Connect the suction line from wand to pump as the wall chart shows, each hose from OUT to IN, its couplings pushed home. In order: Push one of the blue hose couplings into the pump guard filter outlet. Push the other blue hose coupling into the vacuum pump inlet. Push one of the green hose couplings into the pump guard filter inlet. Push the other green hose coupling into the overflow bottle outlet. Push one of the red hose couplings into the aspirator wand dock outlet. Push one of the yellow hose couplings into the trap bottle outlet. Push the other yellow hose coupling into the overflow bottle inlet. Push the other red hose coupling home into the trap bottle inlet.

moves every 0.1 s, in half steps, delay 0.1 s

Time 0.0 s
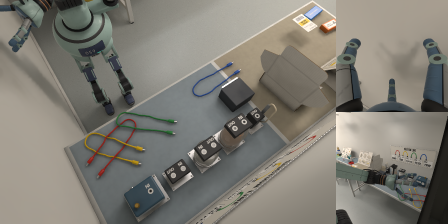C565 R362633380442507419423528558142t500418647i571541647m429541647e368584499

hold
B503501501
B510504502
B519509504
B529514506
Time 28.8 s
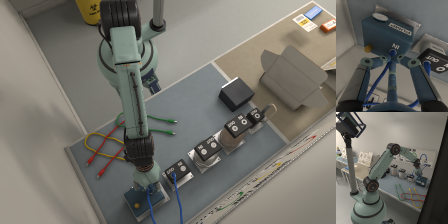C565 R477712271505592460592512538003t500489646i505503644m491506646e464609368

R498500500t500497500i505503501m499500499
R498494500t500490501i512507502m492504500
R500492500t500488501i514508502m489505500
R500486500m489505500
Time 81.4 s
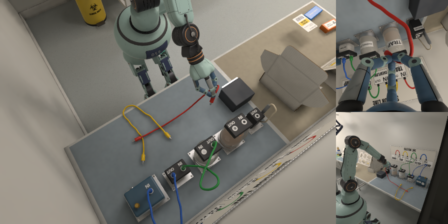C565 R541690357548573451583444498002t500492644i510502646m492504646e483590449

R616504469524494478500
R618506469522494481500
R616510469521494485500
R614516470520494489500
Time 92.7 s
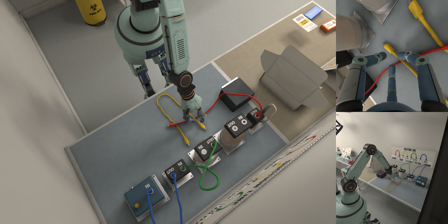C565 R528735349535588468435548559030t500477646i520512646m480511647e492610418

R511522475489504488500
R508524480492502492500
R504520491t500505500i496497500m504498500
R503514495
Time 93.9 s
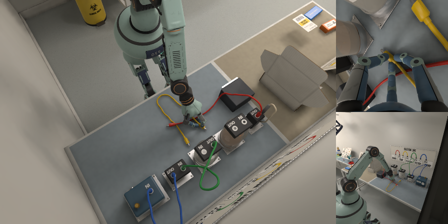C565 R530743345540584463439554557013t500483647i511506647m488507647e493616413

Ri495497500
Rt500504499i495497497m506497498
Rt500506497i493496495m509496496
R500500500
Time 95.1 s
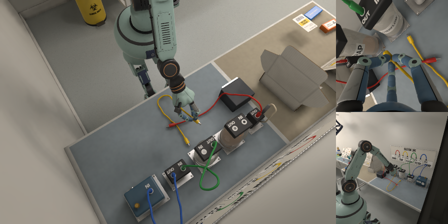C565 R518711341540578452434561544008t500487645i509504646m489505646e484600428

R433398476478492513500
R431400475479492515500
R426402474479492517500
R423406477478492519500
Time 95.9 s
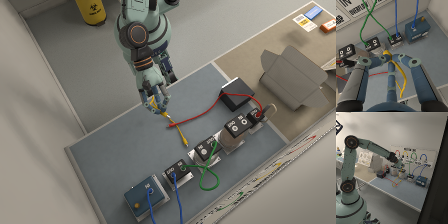C565 R484668331527569433414549516008t500487645i509504646m489505646e474588450

R403426479487498532500
R399428480489498533500
R395434481492500535500
R393438481494502536500
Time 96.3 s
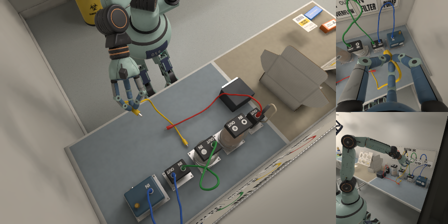C565 R462652327512567427405528510008t500487645i509504646m489505646e472587454

R397442489498502537500
R416450501500498537500
R491482523508486535500
R568516544515472531500
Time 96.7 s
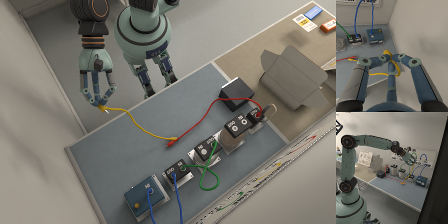C565 R442640326495568427400502508007t500487645i509504646m489505646e471587454

R608534549519466530500
R613540544521462528500
R611544538521460528500
R611546536519458528500
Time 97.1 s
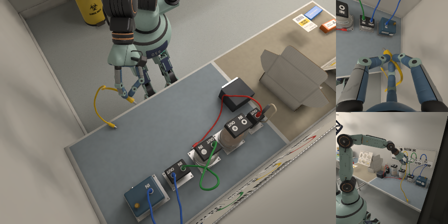C565 R465648336496577436404480481007t500487645i509504646m489505646e474585461

R612542534517458529500
R614542531515456529500
R617542526511456528500
R618540520508456527500
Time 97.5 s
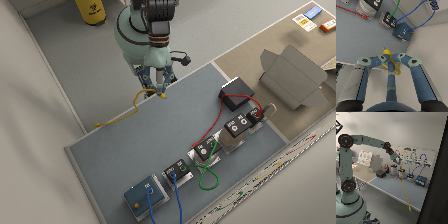C565 R490658343497583444422463450007t500487645i509504646m489505646e476585461

R622536513506456527500
R622534505504458526500
R622530495500460525500
R621526482495462524500
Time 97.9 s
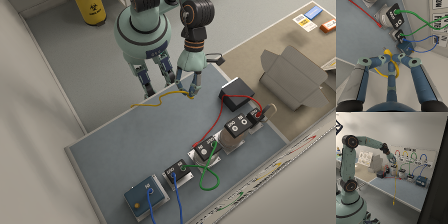C565 R516666345496584446451451428007t500487645i509504646m489505646e481587455

R617520465492468520500
R614516451488472517500
R612518441485476516500
R603522441485480514500
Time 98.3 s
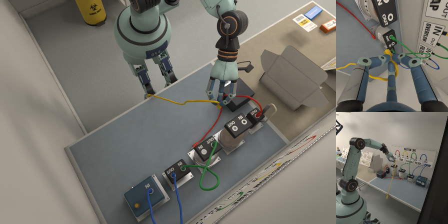C565 R542670337496580440477440423007t500488645i509503646m489505646e493594443

R585536452489484513500
R560548466492488512500
R530544481496492509500
R508534492497496507500
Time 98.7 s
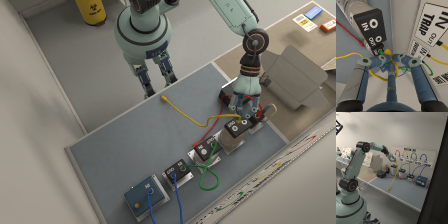C565 R559678328495575434491434426007t500488645i509503646m489505646e506606432

R500516498
R498506500
hold
hold
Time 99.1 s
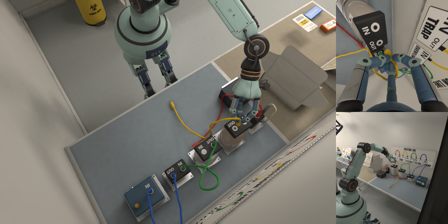C565 R559682327494574433493433426007t500488645i509503646m489505646e508608430

hold
hold
hold
hold
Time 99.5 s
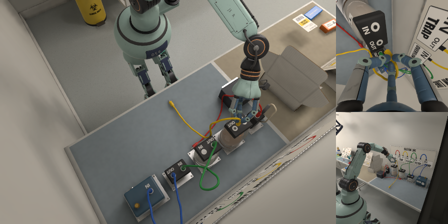C565 R559682327494574433493433426007t500488645i509503646m489505646e508608430

R507520503497500513500
R513538505493500524500
R511534502494500518500
R502518498
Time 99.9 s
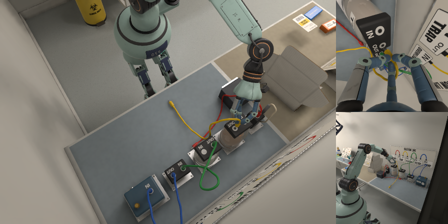C565 R561687328486571431500431428007t500488645i509503646m489505646e512612429

R493510495
R495510495
R500512498
R500512500
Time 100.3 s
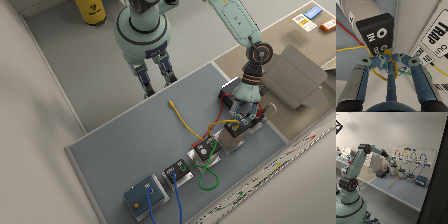C565 R560689327485571431501430428007t500488644i509503646m489505646e513613428

R500510502
Rt500501500
hold
R500506498
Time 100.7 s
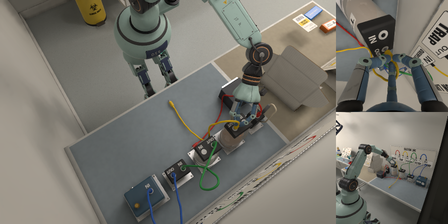C565 R560690327485571431501430429007t500489644i509504646m489506646e513614428

hold
R500512500
R500520502
R500524502
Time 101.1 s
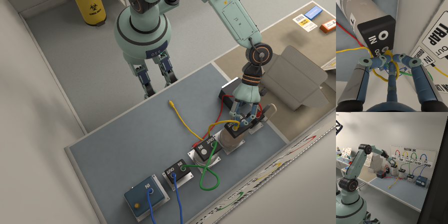C565 R560690327486570431501430429007t500489644i509505646m489507646e513614428

R500526502
R498530502
R498532500
R498530498
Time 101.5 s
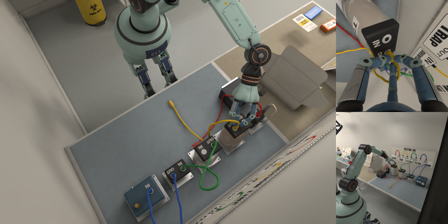C565 R560693328486570430501429429010t500489644i508509646m489511646e514614428

R497528497504500501500m507491497
hold
hold
hold
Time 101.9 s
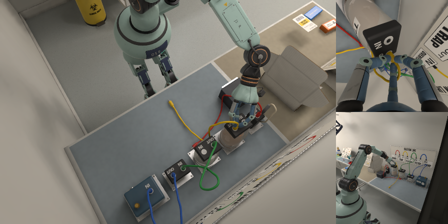C565 R560694328486570430501429429011t500489644i508509646m488512646e514614428

R502502498500500500500
hold
hold
hold
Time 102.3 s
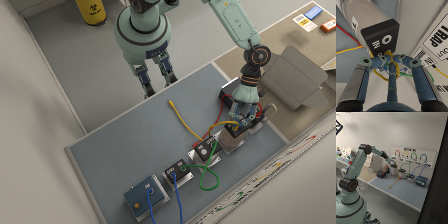C565 R560693328486569429501429430008t500489644i508506646m488508647e514614428

hold
Ri494495497
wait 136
R500508498t500499500i496496497m506495496
R500506498t500494501i503500499m500499498
R500502498t500489502i510504500m494502500
R500496498t500489502i512506501m493504500
R500490498i511506501m493504501
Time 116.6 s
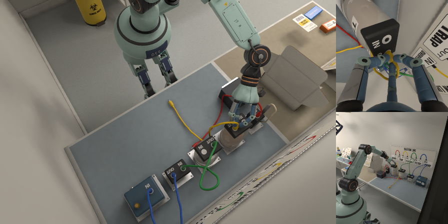C565 R560693328486570430501429429014t500484645i510507645m486508646e514614428

R500484502i506503501m494503501
R501472514500498502500m495503501
R500462529503494505500
R486462546511482520500
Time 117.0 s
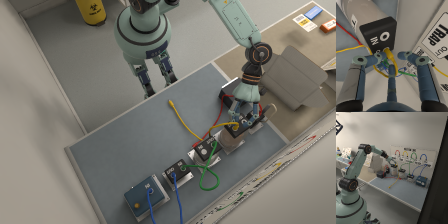C565 R560690328486570430502429429031t500477646i520512646m479511647e513612429

R472474556521468536500m500501500
R460496548529462545500m502499500
R457516535531464544500i499500500
R456528524532466542500
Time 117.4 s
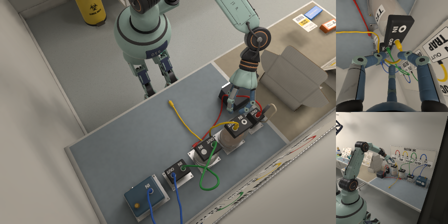C565 R555684339483575436532443424032t500477646i520512647m478513647e508605435

R457532520534464539500
R459534518535462537500
R460532515535462535500
R462530515536462533500
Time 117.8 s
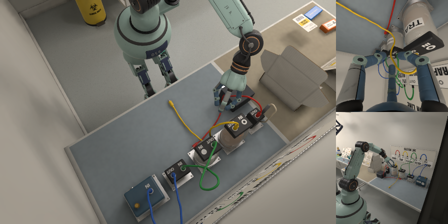C565 R545691344475583449565476428031t500477647i520512647m480512647e507605434

R462530515538460530500
R462530515539460528500
R462530515540458524500
R464530514541458519500
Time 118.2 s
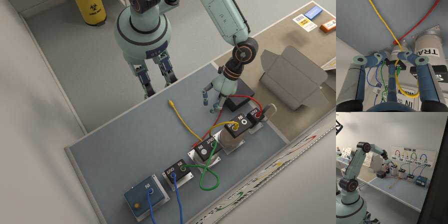C565 R537698348468588464586511449031t500477647i520512647m480512647e506607430

R462530515543458517500
R464530512542458515500
R464528512543458511500
R464528514543458507500
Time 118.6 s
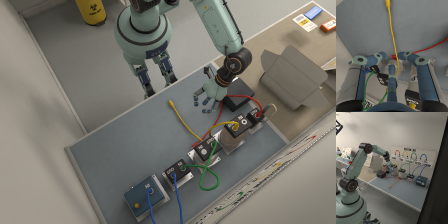C565 R529705351465592481593533486031t500477647i520512647m480512647e505610426

R462530515544456504500
R460530515545456500500
R460532515544458496500
R462532515543460492500
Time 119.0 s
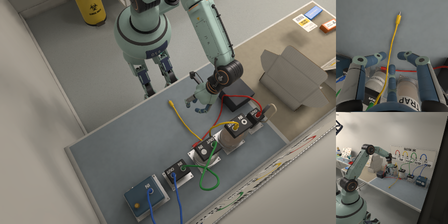C565 R520711355465594500590534527031t500477647i520512647m480512647e503613421

R462534515543460490500
R460536515542462486500
R461538517542462484500
R463544519541464480500
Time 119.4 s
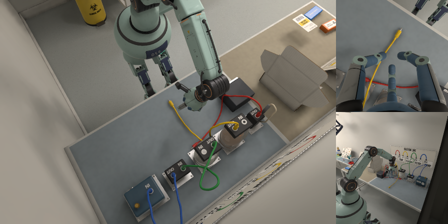C565 R512719359468593520578514561031t500477647i520512647m480512647e500618415

R466548520540466478500
R472548519534470480500
R479544517527478482500
R487536515516488488500
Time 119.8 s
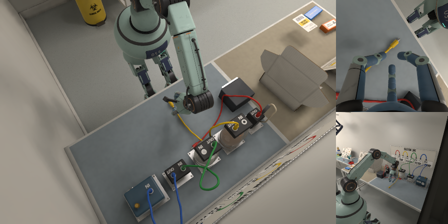C565 R505729363474589538559483579031t500477646i520512647m480512647e497625407

R492528512
R497514507
hold
R500500500
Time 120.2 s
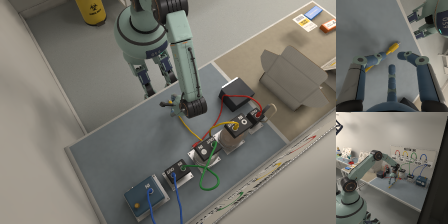C565 R503735366476587543554475580031t500477646i520512647m480512647e496628405

hold
hold
R485520507505500505500
R475536514510500508500
R480534511
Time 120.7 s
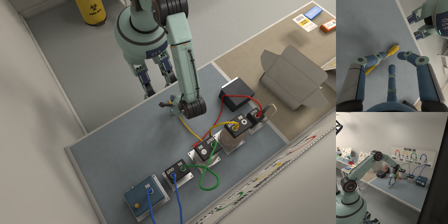C565 R501738367474585545555474580031t500477646i520512647m480512647e496630404

R491524506502500502500t500505500i496497500m505497500
R497516505
R500512502t500505500i496497500m505497500
R500510500t500505500i495498500m505497500
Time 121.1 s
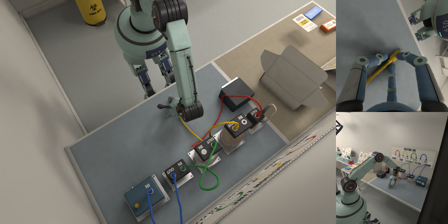C565 R499743369473584547555473579023t500481646i517509647m483510647e496633402

R500512500t500504500i495498500m505497500
R500512502t500503501i499500500m504497500
R500514502t500504501m505496500
R498514502t500504500m505496499
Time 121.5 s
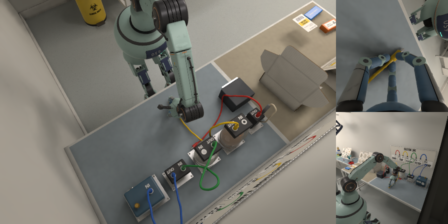C565 R499743368473584547555473579015t500487646i517509647m488508647e496634401

Rt500504501i498500500m505496500
Rt500504500i498500499m500499499
Rt500504500
Rt500502499i494497498m505495498
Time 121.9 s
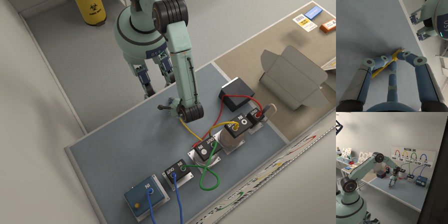C565 R499744368473584547555473579012t500492647i518511647m491508647e497635401

Rt500504497i490494496m509491495
R499508504
R499490504
R500466500493502497500
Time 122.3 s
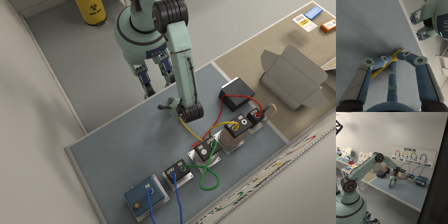C565 R499743368473584547555473579011t500491646i517509646m491507647e496635401

R508434488482502494500
R515414474472504492500
R522418460465504492500
R525428449463504490500
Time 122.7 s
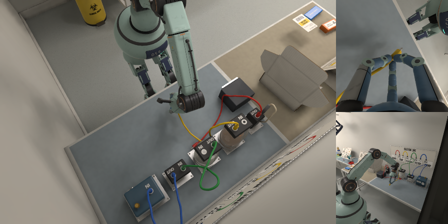C565 R501729364478591534556483581006t500491646i511506644m491507647e494623408

R530438442464504488500
R531444438464506488500
R533446437464506488500
R532446435464506486500
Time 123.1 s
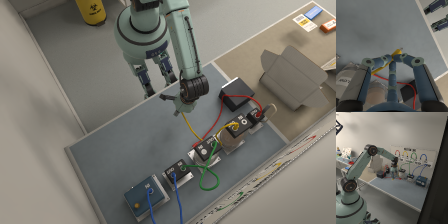C565 R508715351487599509558501581006t500491646i510506644m491507647e492612416

R532448435464506486500
R534446433463506484500
R536446432463506484500
R535444430463508484500
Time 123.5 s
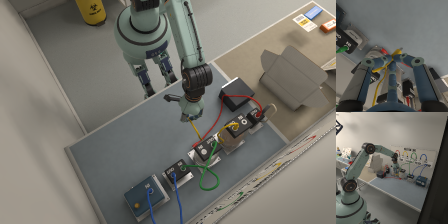C565 R515703336498598482563515576006t500491646i510506644m491507647e491607421

R535442430465508483500
R535444428465506483500
R536448426467504483500
R538456426470504484500
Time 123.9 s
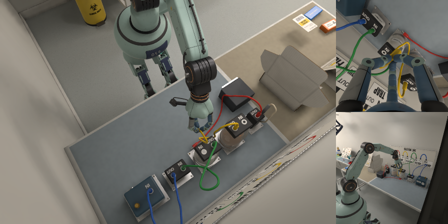C565 R523690320508590458569525568006t500491646i510506644m491507647e491606423

R531486438478504486500
R522516454488504491500
R511530475
R505526493
